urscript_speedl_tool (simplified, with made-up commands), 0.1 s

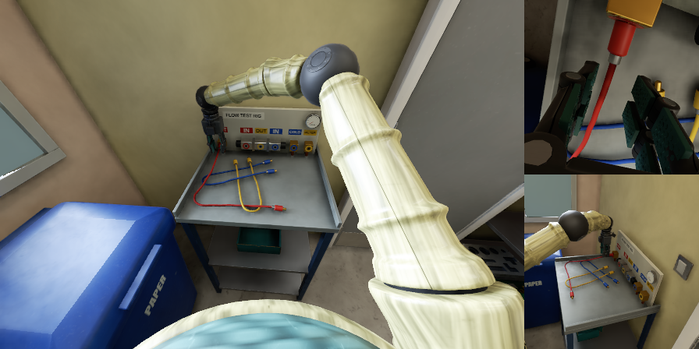R -211 445 725, 1 100 5, 100 -1 -7, 38. Base. Head -4 40. Camera 533, 0 65 76, 100 0 0

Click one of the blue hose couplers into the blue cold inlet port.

speedl(in_tool([-0.079, 0.176, -0.070, -0.03, 0.01, 0.55]), a=5)
rq_move(168)
set_base([0.000, 0.000, 0.00])
set_head([0.00, 0.00])
